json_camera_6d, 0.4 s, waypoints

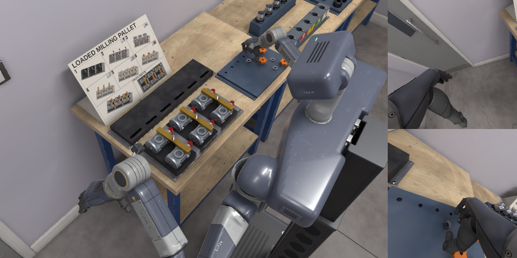R 270 -350 1732, -4 59 81, -52 -70 49, 29, tips 17 17 107, 16 77 108, 6 44 74, -10 40 66, -22 39 60. L -241 215 1000, 4 69 72, 97 15 -20, 96, tips 15 12 123, 21 -106 124, 4 -106 125, -13 -107 122, -28 -104 102. Base. Camera 1215, 3 -59 -81
{"right": {"position": [0.270, -0.350, 1.732], "rotation": [-0.852, 0.404, -0.333, -0.522, -0.700, 0.487], "gripper": 0.029, "thumb": [0.017, 0.017, 0.107], "index": [0.016, 0.077, 0.108], "middle": [0.006, 0.044, 0.074], "ring": [-0.010, 0.040, 0.066], "little": [-0.022, 0.039, 0.060]}, "left": {"position": [-0.241, 0.215, 1.000], "rotation": [0.243, -0.710, 0.661, 0.969, 0.149, -0.197], "gripper": 0.096, "thumb": [0.015, 0.012, 0.123], "index": [0.021, -0.106, 0.124], "middle": [0.004, -0.106, 0.125], "ring": [-0.013, -0.107, 0.122], "little": [-0.028, -0.104, 0.102]}, "base": [0.000, 0.000, 0.000]}

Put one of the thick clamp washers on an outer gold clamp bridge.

{"right": {"position": [0.271, -0.346, 1.742], "rotation": [-0.864, 0.393, -0.315, -0.503, -0.710, 0.493], "gripper": 0.029, "thumb": [0.016, 0.017, 0.107], "index": [0.016, 0.077, 0.108], "middle": [0.006, 0.044, 0.074], "ring": [-0.010, 0.040, 0.066], "little": [-0.021, 0.039, 0.060]}, "left": {"position": [-0.241, 0.215, 1.000], "rotation": [0.243, -0.710, 0.660, 0.969, 0.148, -0.197], "gripper": 0.096, "thumb": [0.015, 0.012, 0.123], "index": [0.021, -0.106, 0.124], "middle": [0.004, -0.106, 0.125], "ring": [-0.013, -0.107, 0.122], "little": [-0.028, -0.104, 0.102]}, "base": [0.000, 0.000, 0.000]}
